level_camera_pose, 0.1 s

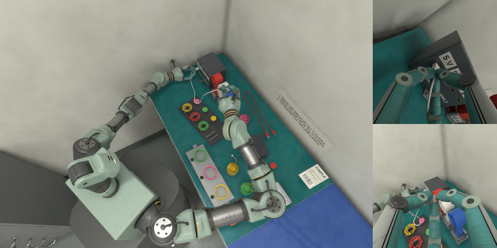R 115 773 577, -5 19 98, 76 64 -9, 10, tips 0 -13 146, 12 7 146, -11 5 147. L -41 1046 946, 88 19 44, 17 -98 8, 3, tips 0 7 145, 7 -3 146, -11 -6 146. Base. Camera 1116, -7 88 46, 100 8 0
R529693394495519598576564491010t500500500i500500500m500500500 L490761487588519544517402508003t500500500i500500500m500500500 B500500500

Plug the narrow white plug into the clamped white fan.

R529693394495519598576564491000t500506498i496497498m505495497 L489761487588519544517402508021t500512501i510493501m495497500
